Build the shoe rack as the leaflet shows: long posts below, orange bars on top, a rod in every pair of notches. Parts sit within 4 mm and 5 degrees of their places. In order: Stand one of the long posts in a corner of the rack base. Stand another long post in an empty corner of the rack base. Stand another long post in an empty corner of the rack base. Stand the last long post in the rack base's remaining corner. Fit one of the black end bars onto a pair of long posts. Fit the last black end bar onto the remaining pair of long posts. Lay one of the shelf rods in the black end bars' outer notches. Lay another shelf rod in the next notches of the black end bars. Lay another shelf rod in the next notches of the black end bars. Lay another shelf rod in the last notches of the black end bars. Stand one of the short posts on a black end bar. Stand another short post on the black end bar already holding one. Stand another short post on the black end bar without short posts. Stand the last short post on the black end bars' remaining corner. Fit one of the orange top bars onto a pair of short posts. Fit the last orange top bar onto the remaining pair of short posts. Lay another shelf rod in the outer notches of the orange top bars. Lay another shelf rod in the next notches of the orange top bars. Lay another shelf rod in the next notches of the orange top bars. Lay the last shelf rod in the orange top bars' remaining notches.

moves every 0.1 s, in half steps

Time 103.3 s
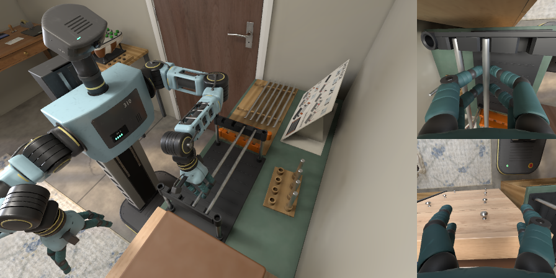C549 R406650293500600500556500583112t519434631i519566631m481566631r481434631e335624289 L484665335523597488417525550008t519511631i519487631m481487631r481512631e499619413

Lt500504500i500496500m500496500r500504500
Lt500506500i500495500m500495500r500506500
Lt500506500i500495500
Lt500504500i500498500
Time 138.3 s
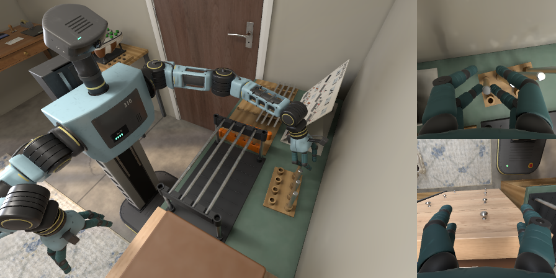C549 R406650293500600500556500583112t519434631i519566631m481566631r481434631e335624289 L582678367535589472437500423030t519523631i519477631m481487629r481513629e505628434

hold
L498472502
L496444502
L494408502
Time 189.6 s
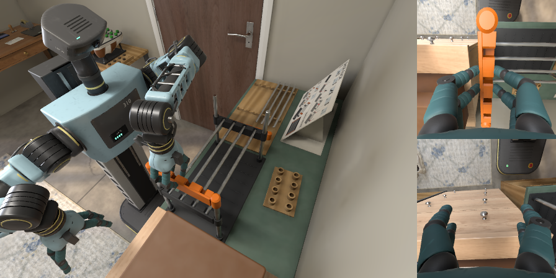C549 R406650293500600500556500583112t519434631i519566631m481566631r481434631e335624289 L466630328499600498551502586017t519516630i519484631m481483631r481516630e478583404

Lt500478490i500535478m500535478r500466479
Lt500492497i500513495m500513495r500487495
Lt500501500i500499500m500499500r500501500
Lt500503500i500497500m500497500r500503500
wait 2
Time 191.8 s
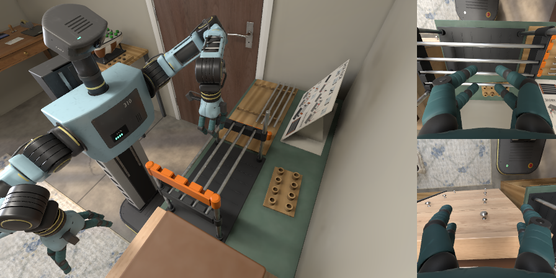C549 R406650293500600500555500583112t519434631i519566631m481566631r481434631e335624289 L495637378500600498550502587029t519522631i519477631m481478631r481523631e497588455

L563548617e496554607
L563548617e490558603
L563546617
L563546617504498500500
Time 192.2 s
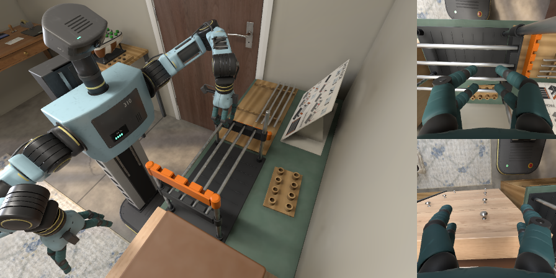C549 R406650293500600500555500583112t519434631i519566631m481566631r481434631e335624289 L507645399499600498550502586029t519522631i519477631m481478631r481523631e496598473

L563548617
L563548617
L563550617
L561550618
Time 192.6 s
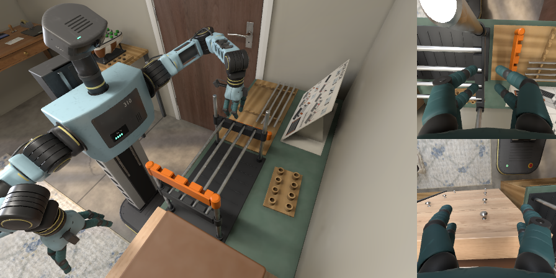C549 R406650293500600500556500583112t519434631i519566631m481566631r481434631e335624289 L518653418499600498550502587029t519522631i519477631m481478631r481523631e490609487

L561552616
L559562610
L554576602
L545596585
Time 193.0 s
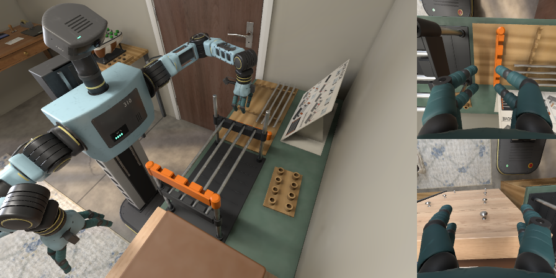C549 R406650293500600500556500583112t519434631i519566631m481566631r481434631e335624289 L526662434499600498549502587029t519522631i519477631m481478631r481523631e483618496

L535610567504498498500
L522612546
L512602527
L503570514
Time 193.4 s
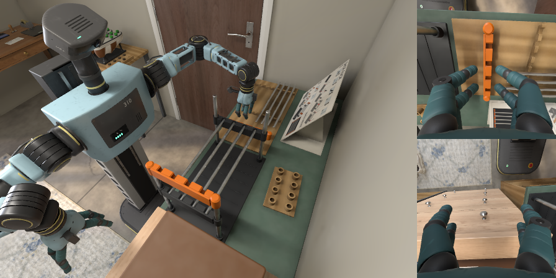C549 R406650293500600500556500583112t519434631i519566631m481566631r481434631e335624289 L532682443499600500549500587029t519522631i519477631m481478631r481523631e480622499

L500538506
hold
hold
hold
hold
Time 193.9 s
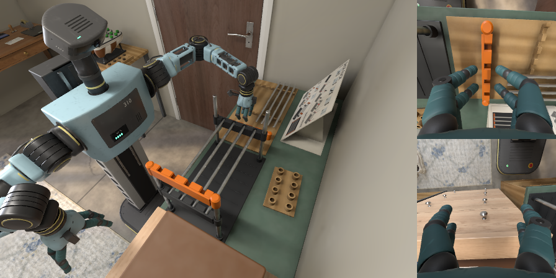C549 R406650293500600500556500583112t519434631i519566631m481566631r481434631e335624289 L532685444500600500549500587029t519522631i519477631m481478631r481523631e480623499

L498518500
L498538500500502498500
L498556500
L498560500
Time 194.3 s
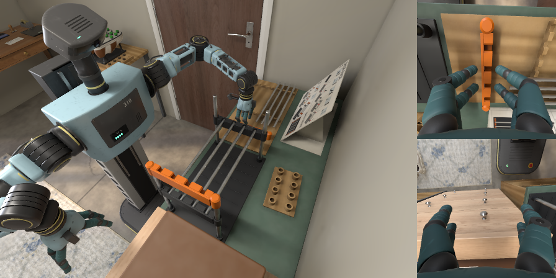C549 R406650293500600500556500583112t519434631i519566631m481566631r481434631e335624289 L532691443500600500549500587029t519522631i519477631m481478631r481523631e480623499

L498554502
L498544502
L498536502498500500500
L498532500
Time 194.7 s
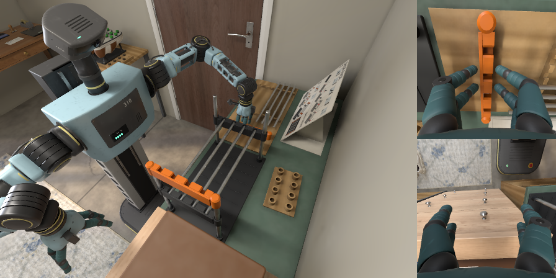C549 R406650293500600500555500583112t519434631i519566631m481566631r481434631e335624289 L532699444500600500549500587029t519522631i519477631m481478631r481523631e482623498

L498522500
hold
hold
hold
hold
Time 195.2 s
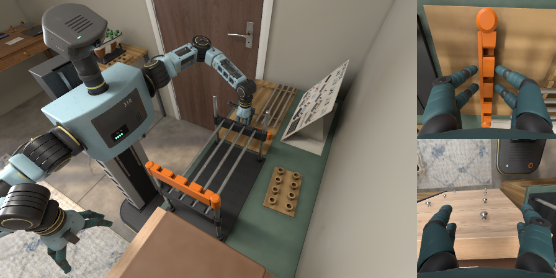C549 R406650293500600500556500583112t519434631i519566631m481566631r481434631e335624289 L532701443500600500550500587029t519522631i519477631m481478631r481523631e482623497

Lt500495500i500504500m500504500r500495500
hold
Lt500495500i500504500m500504500
Lt500495500i500504500m500504500r500495500
Lt500495499i500508498m500508498r500492498
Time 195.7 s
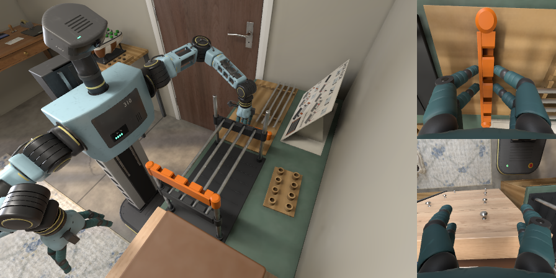C549 R406650293500600500556500583112t519434631i519566631m481566631r481434631e335624289 L532701444500600500550500587021t519518631i519480631m481481631r481518631e482623497

Lt500483492i500526488m500526488r500474488
Lt500473484i500541474m500541474r500460474
Lt500470481i500544468m500544468r500457468
Lt500471483r500458469
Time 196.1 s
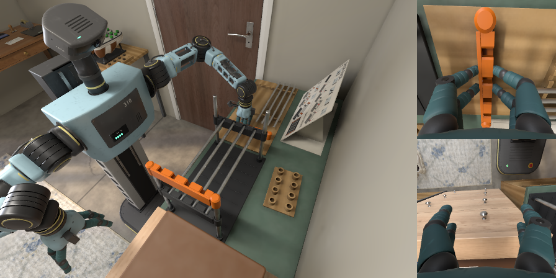C549 R406650293500600500556500583112t519434631i519566631m481566631r481434631e335624289 L532701443500600499550500587017t519515630i519482631m481482631r481516630e482623497

hold
Lt499472484r500459470
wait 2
L500472500
L498444500
L498408500
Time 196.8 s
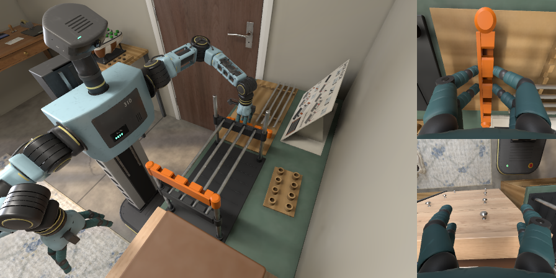C549 R406650293500600500556500583112t519434631i519566631m481566631r481434631e335624289 L532696444500600499549500587017t518515630i519482631m481482631r481515630e481623498

L498384500
L498366500
L498356500
L498352500
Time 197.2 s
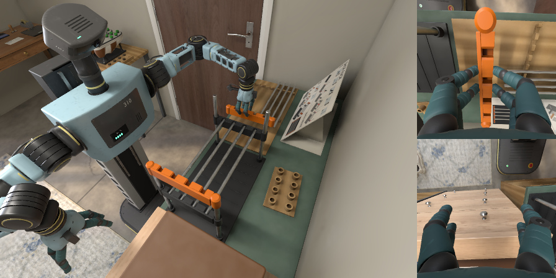C549 R406650293500600500556500583112t519434631i519566631m481566631r481434631e335624289 L532674443501600499549501587017t518515630i519482631m481482631r481515630e479622500

L498352500
L498356496500492500500
L500362494500482500500
L499382490502470500500
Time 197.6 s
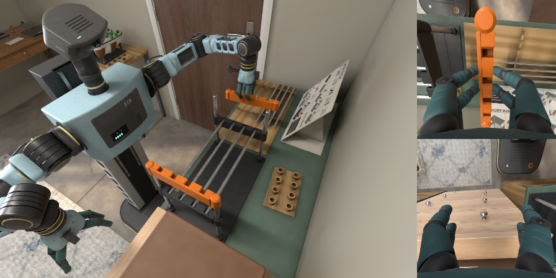C549 R406650293500600500556500583112t519434631i519566631m481566631r481434631e335624289 L532653443501600499546501589017t518515630i519482631m481482631r481515630e481619498

L499406486502460502500
L499428484500454502500
L499444482500450500500
L499456482500450500500
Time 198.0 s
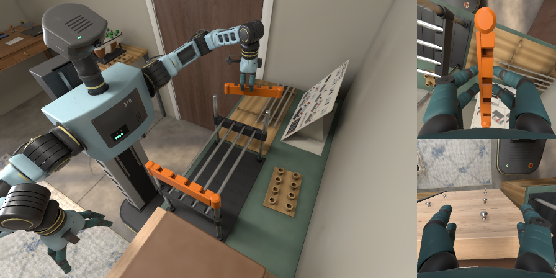C549 R406650293500600500556500583112t519434631i519566631m481566631r481434631e335624289 L532640441500600500523500597017t518515630i519482631m481482631r481515630e486615494

L499462482500450500500
L499468484500450500500t500473485i500544468m500544467e509476485
L499470484500450500500e509476485
L497472484500450498500
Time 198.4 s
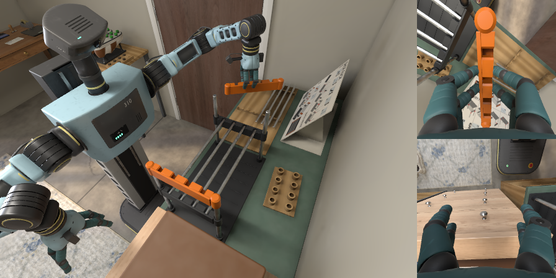C549 R406650293500600500556500583112t519434631i519566631m481566631r481434631e335624289 L532634437500600500490500600017t519515630i519482631m481482631r481516630e488611491

L497474484500452500500
L499478484500452500500
L499480484498450500500
L499482484498450498500
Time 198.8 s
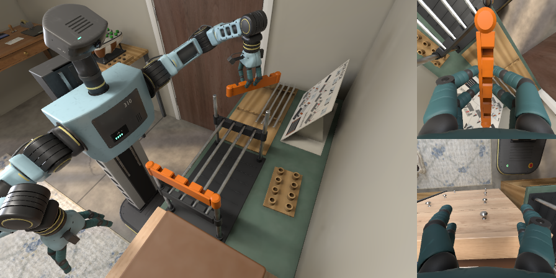C549 R406650293500600500556500583112t519434631i519566631m481566631r481434631e335624289 L532630434500600500462500593017t519515630i519482631m481483631r481516630e489609489

L499482484500450498500
L499482484500452500500
L499484482500452500500
L499484484500450500500
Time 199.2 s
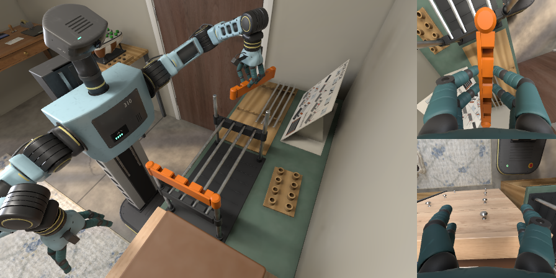C549 R406650293500600500556500583112t519434631i519566631m481566631r481434631e335624289 L532628432500600500441500580017t519515630i519482631m481483631r481516630e491607486

L499486484500450500500
L497486484500450500500e505484488
L497488484498450498500e503484490
L497486484498450498500
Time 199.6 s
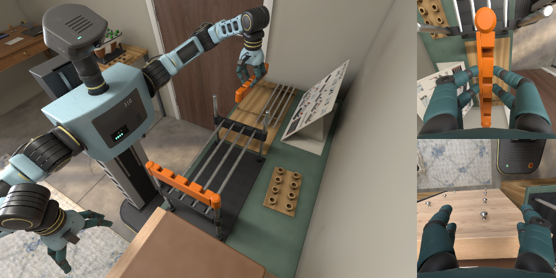C549 R406650293500600500556500583112t519434631i519566631m481566631r481434631e335624289 L532625429500600500418500557017t519515630i519482631m481482631r481516630e492605484

L499488484500450500500
L499488484500452500500
L499490484500452500500
L499490484500452498500
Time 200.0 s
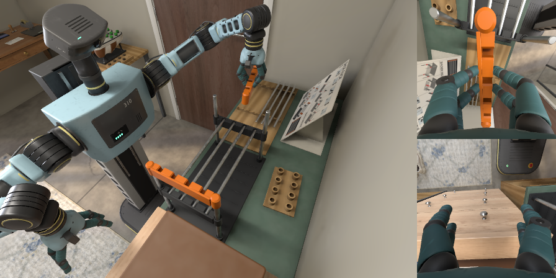C549 R406650293500600500556500583112t519434631i519566631m481566631r481434631e335624289 L532624426500600500405500531017t519515630i519482631m481482631r481516630e493603482

L499490484500450500500
L499490484500450500500
L499492484498450500500
L499492484498450498500
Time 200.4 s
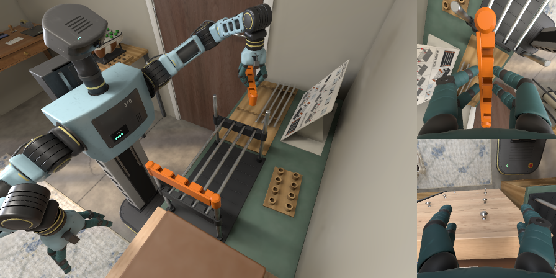C549 R406650293500600500556500583112t519434631i519566631m481566631r481434631e335624289 L532622423500600500400500502017t519515630i519482631m481482631r481516630e494601480

L499492484500450498500e501484488
L497492484500450500500
L497492484500450500500
L497492484500452500500
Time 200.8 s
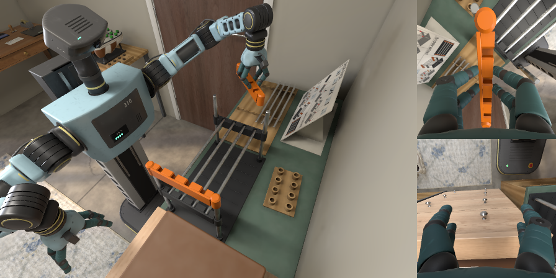C549 R406650293500600500556500583112t519434631i519566631m481566631r481434631e335624289 L532621420500600500404500473017t519515630i519482631m481482631r481516630e494599478

L499494484500452500500
L499494484500452500500t500474486i499544467m499544466r499459470
L499494484500450500500
L499494484498450500500
